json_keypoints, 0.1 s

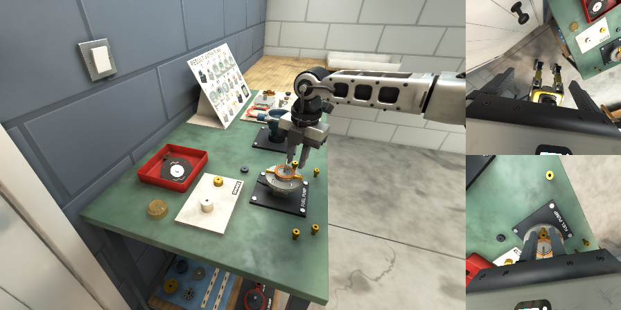R 470 -388 102, 0 0 -100, -91 -41 0, 25. L 380 135 458, 0 0 -100, 0 -100 0, 110. Base. Head -25 36. Camera 119 -37 460, 73 -34 -59, -42 -91 0
{"right": {"points": [469.9, -388.0, 221.9, 490.2, -378.8, 101.9, 449.6, -397.3, 101.9]}, "left": {"points": [380.2, 135.5, 577.6, 380.3, 70.4, 457.6, 380.3, 200.4, 457.6]}, "base": [0.0, 0.0, 0.000], "head": [-0.437, 0.628]}

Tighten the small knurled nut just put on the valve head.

{"right": {"points": [469.8, -387.7, 222.0, 483.4, -370.1, 102.0, 456.3, -405.5, 102.0]}, "left": {"points": [380.2, 135.8, 577.4, 380.4, 70.7, 457.5, 380.3, 200.7, 457.4]}, "base": [-0.1, 0.0, 0.000]}
